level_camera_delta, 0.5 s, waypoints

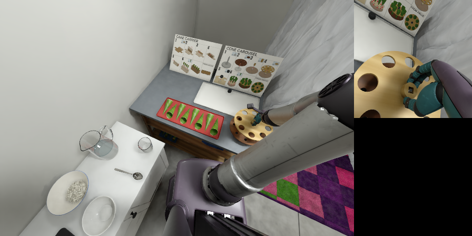R 474 620 357, 0 100 0, 66 -1 75, 25, tips 16 26 124, 25 67 125, 6 65 125, -10 43 56, -22 42 51. Base. Head 8 58. Camera 760, 0 85 53, 100 0 0

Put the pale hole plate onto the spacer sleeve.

R501512500501498500485t504532488i497482494m500486494r500500500l500500500 B500500500
